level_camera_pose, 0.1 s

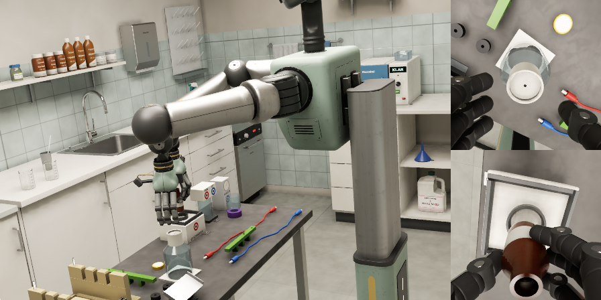R -247 634 1923, 0 100 0, 97 -1 -26, 35, tips 0 -28 144, 23 13 147, 0 25 146, -23 10 146. L -233 584 1601, 0 100 1, 5 -1 100, 61, tips 0 40 145, 23 -38 146, 0 -38 146, -23 -38 146. Base. Camera 792, -3 24 97, 99 11 0
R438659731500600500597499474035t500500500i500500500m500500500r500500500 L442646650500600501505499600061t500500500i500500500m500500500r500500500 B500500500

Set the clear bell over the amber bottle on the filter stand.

R438659730500600500597499474021t500516495i500490496m500493498r500494497 Li500499500m500499500r500499500
